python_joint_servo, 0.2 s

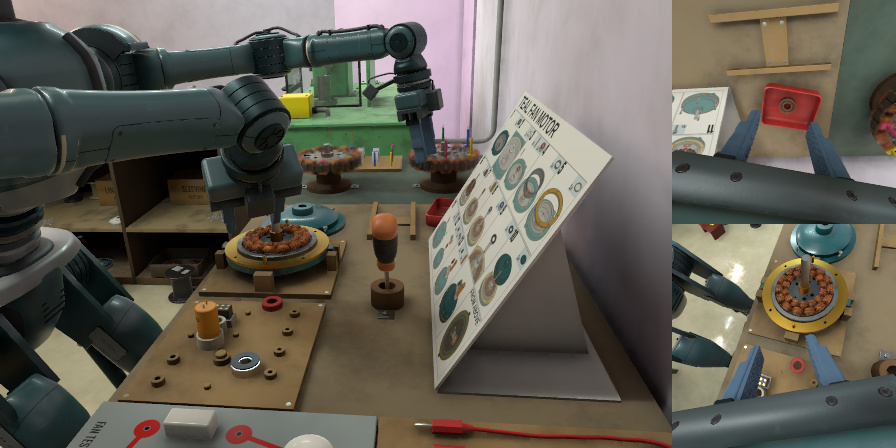R joints 97 49 -100 106 -50 65 -72, 397 -92 136, -26 59 -76, 89 45 5, 50. L joints 92 36 -87 59 88 -84 7, 632 281 130, 18 -5 -98, 29 96 1, 54. Torso joints 334. Base. Camera 616 -747 386, -15 92 -36, 99 14 -5
right.servo_j([1.693, 0.860, -1.743, 1.842, -0.869, 1.137, -1.258])
right.gripper.move(0.050)
left.servo_j([1.612, 0.620, -1.526, 1.036, 1.536, -1.465, 0.121])
left.gripper.move(0.054)
torso.move(0.334)
base.move(0.000, 0.000, 0.000)

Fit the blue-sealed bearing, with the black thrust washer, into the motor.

right.servo_j([1.761, 0.917, -1.766, 1.854, -0.957, 1.251, -1.304])
left.servo_j([1.618, 0.760, -1.521, 1.313, 1.541, -1.522, 0.321])
